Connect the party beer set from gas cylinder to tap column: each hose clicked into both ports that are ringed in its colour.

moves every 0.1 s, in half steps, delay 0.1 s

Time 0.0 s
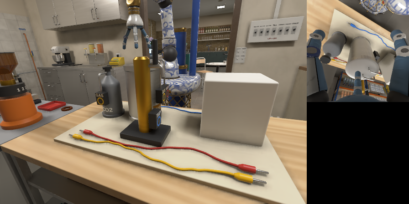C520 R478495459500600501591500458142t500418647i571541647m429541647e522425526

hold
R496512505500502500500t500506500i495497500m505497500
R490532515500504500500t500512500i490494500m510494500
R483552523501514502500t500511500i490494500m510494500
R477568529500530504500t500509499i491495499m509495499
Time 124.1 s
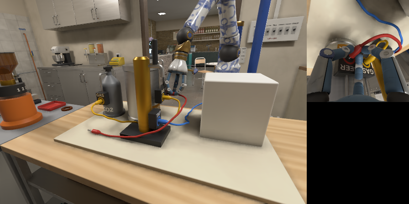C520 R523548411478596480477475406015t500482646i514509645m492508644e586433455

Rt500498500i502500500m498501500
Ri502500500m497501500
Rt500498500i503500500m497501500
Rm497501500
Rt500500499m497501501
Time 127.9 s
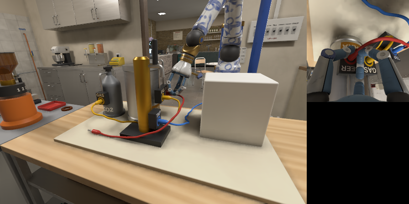C520 R523549411463592488467474409006t500485645i506506642m497509642e594433447

R508500493
Ri472481472
hold
R505500497i472482472
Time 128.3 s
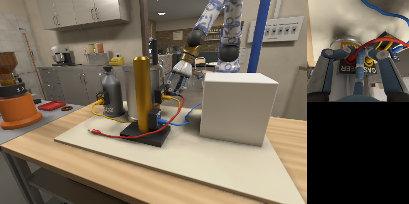C520 R523549411462592488467474409005t500485645i506505642m497508642e595433447

hold
Rt500531479i473482473m527480473
R507500496t500522486i481487483m518485483
R510500494t500504497i501498498m499497498
R514500492t500490501i516507504m484506504
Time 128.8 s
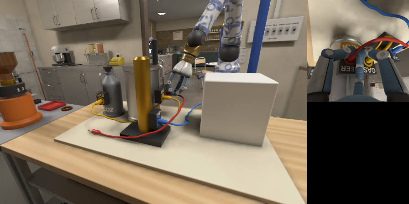C520 R523549411462592487467474409005t500485645i505505642m496508642e595433447

R517496493t500488501i520508505m483506504
R521482497t500488502i522508506m486504504
R522466499t500495501i519506504
R527452499501500497500t500500501i513504503
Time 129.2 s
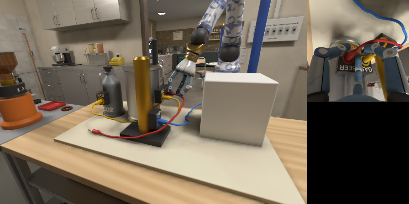C520 R527547409462592487467474409036t500473646i522514646m479513646e598432448

R526440497502500496500i502501501
R517424490503500494500t500501500i495498499m499500500
R505414481505502488500i493497499
R490408462507502484500i495498499
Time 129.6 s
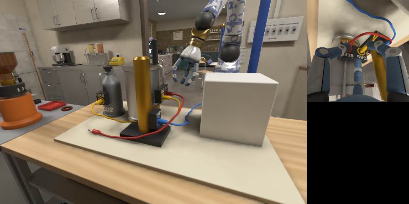C520 R532532408466593489466477409039t500474647i527515647m477513647e604428457

R480406440509500483500
R477410426510500481500e480520436
R479416422508502482500
R482428427507500487500
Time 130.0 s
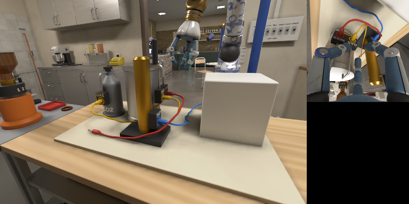C520 R528512395478597496463488408037t500473647i523513647m477513647e602430451

R482440436504500491500
R486454451502500495500
R489468465501500497500
R496484481
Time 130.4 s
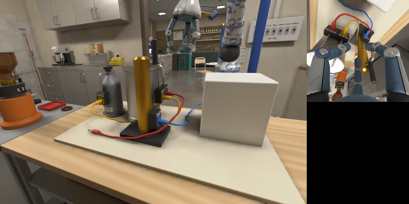C520 R525500384484599499461493408037t500473647i523513647m477513647e595436439

R499496494
hold
hold
hold
B500495500
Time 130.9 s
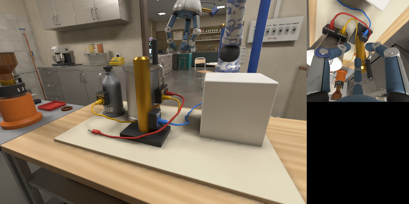C520 R524498382484599499461493408037t500473647i523513647m477513647e594437437

B501487500
B502477500
B503469499
B504461499
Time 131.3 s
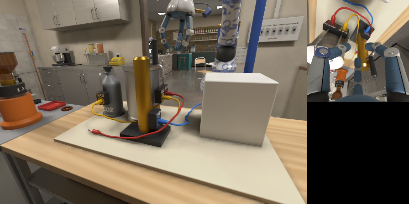C520 R518498384484599499461493408037t500473647i523513647m477513647e589437439

B505454499
B505448499
B505445499
B505443499
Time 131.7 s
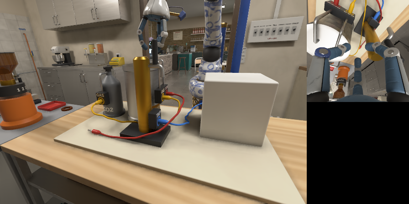C520 R497498392484599499461493408037t500473647i523513647m477513647e570437446

B505441499
B505441499
R498500501 B505444499
B505447500
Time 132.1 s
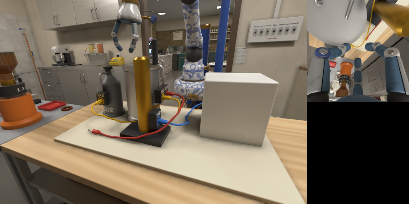C520 R472498401484599499461493408037t500473647i523513647m477513647e545437455

B505452500
B504458499
B503466499
B502473500
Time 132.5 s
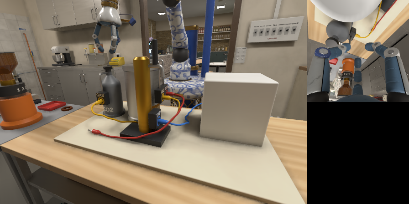C520 R453498408484599499461493408037t500473647i523513647m477513647e525437462

B502482500
B501491499
hold
hold
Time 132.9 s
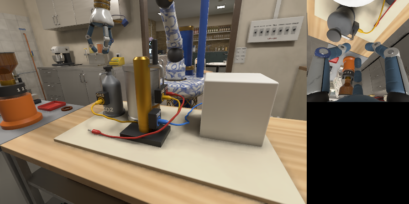C520 R446498411484599499460493408037t500473647i523513647m477513647e517437465

hold
hold
R496510481497500502500
R491524459492500502500
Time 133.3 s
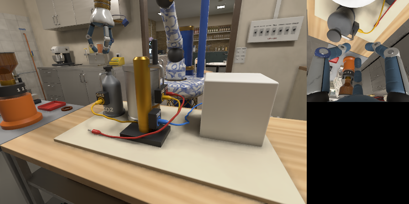C520 R446498410484599499460492409037t500473647i523513647m477513647e517437465

R486538439489500504500
R483550425487498505500
R481560417485498506500
R479570413485500506500
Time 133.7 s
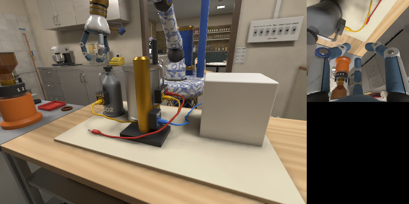C520 R443508396481598491461484409037t500473647i523513647m477513647e514442459

R478580416487500505500
R480588424489498504500
R480598436
R484604447495500503500
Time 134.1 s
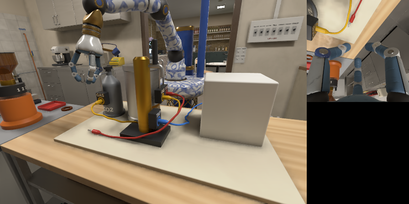C520 R438526378478596483462476411037t500473647i523513647m477513647e508454449

R488608459498500501500
R494608469502500499500
R497602483505500497500
R502592496507500496500
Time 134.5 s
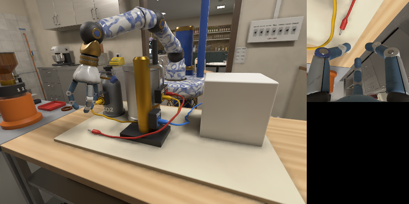C520 R436549370479596484462477410037t500473647i523513647m477513647e503469440

R510572510511500496500
R518552524515500494500
R519534530513500495500
R515518531511500496500
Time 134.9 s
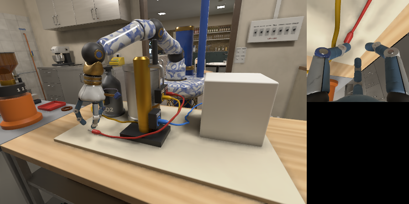C520 R439564373482598493461487409037t500474647i523513647m477513647e501478436

R509506520508500498500
hold
hold
hold
R497510502
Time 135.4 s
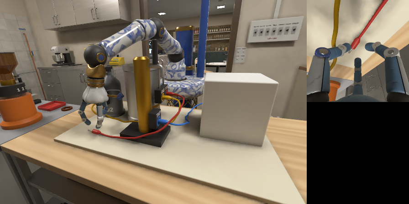C520 R440566377484599498461491408037t500474647i523513647m477513647e502478436

R492522502
R489530501t500499500
R490534503
R494532501
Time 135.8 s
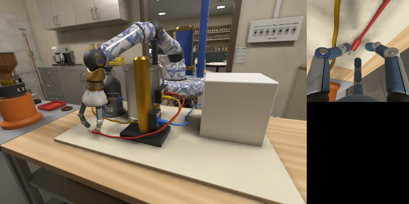C520 R439570377484599498461491408037t500474647i523513647m477513647e500481435

R495528498
R496522498
R497516499
R498510501
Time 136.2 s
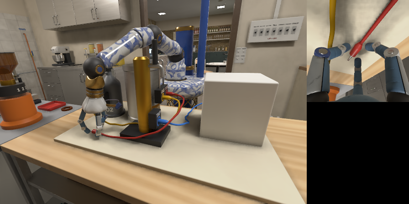C520 R438575377484599498461492408038t500473647i523513647m477513647e499485435

hold
hold
Rt500504500i495497500m505497500
Rt500510500i490494500m510494500
Rt500511500m510494500
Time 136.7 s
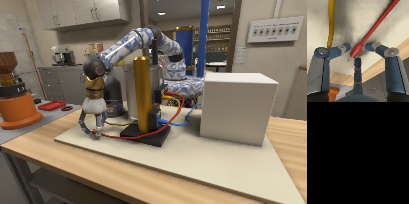C520 R438576377484599498461492408037t500474646i523514647m478513647e498485435

Rt500512500i491494500m505497500
R498508497t500502499i498499499m502499499
Rt500508497i492495496m509494496
Rt500513495i486491493m514491493
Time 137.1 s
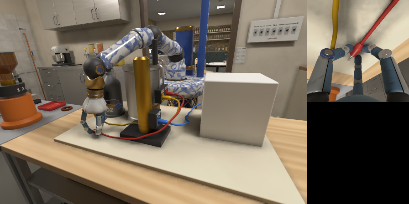C520 R438576378484599498461492408022t500479648i515510648m485509648e498485435

Rt500515494i484490492m516490492
Rm512491493
Ri492492494
hold
hold
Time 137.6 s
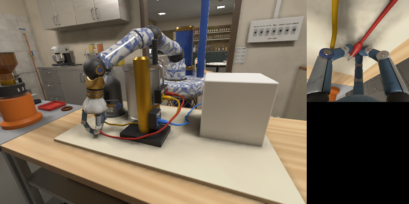C520 R438576378484599499461492408011t500479647i507507644m494507644e498485435

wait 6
R498506497
R498502497
R498496497
R499486498e505492497
R500484500e505492497
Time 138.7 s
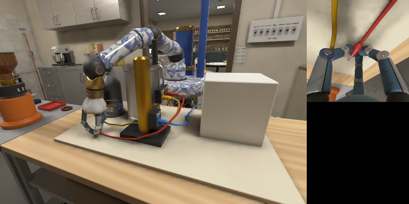C520 R438576377484599498461492408011t500479647i506507644m494507644e498485435

R500492500e503494501
hold
hold
R500504500
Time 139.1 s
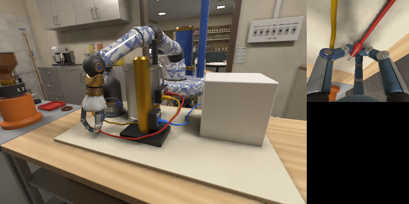C520 R438574377484599498461491408011t500479647i506507644m494507644e499484435

R500508500
R500510500
R498510501
hold
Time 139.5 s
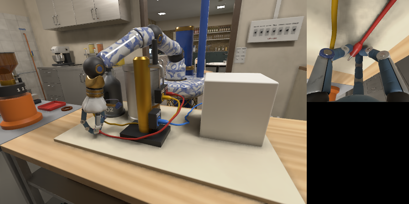C520 R438575377484599498461491408011t500479647i506507644m494507644e499484434

R500502500
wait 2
Rm507492495
Rt500510495i499496497m502496497
R500502500t500501498i509501501m492502501
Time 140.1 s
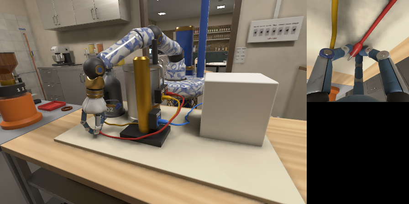C520 R438576377484599498461492408011t500479647i506507644m494507644e499485434

Rt500495499i515505502m484506502
Rt500494500i516505503m483506503
Rt500494500i514505502m485505502
Ri505502501m495502501
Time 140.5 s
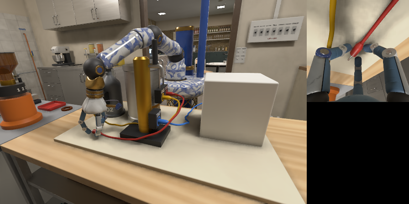C520 R438576377484599498461492408033t500475646i521512646m479512646e499485434

Rt500497500i501501500
Rm502500500
Ri499500500
Rt500500501
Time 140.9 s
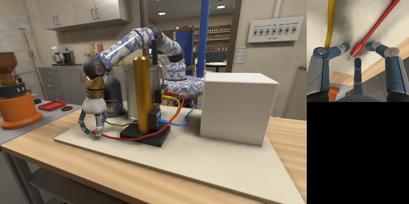C520 R438576377484599498461492408040t500472646i524514647m476514647e499485434

hold
R500496500t500501501
R500486500
R500476500t500501500
R500470500
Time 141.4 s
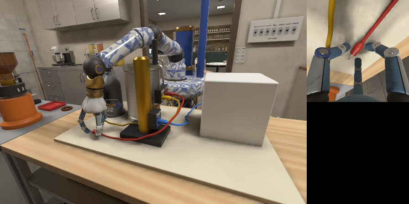C520 R438575377484599498461492408038t500473647i524514647m477514647e499484435

R500470500
R500482500
hold
Rt500500499
